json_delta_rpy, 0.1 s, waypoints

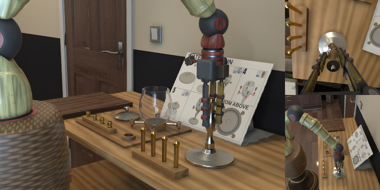R 619 4 131, 1 0 -100, 83 56 1, 38. Camera 158 -968 446, 24 94 -23, 97 -25 0

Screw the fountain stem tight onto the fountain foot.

{"arm": {"position": {"x": 1.1, "y": 0.3, "z": 0.0}, "rotation": {"roll": -0.1, "pitch": 0.4, "yaw": 49.6}}}
